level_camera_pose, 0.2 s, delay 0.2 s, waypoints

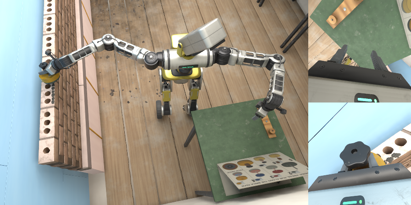R -748 1113 693, -90 43 -4, 11 31 94, 36. L 589 1198 419, 0 100 0, -63 0 -78, 72. Base. Camera 1401, -3 92 38, 100 3 0
R313778423410543496511531594036 L647800355500600500437500422072 B500500500

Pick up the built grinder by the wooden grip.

R308781439411545497514534593027 L648800355500600500437500422072
